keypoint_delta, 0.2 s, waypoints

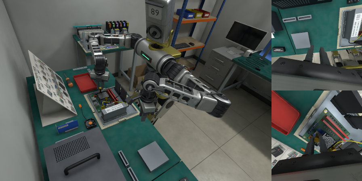R -154 674 791, 0 100 0, 100 0 -7, 17. L 104 558 471, 0 100 0, -21 0 98, 21. Base. Camera 777, 8 64 76, 99 -13 0

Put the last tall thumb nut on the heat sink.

R501509499505500500490500501 L500500500500500500499501500 B500500500
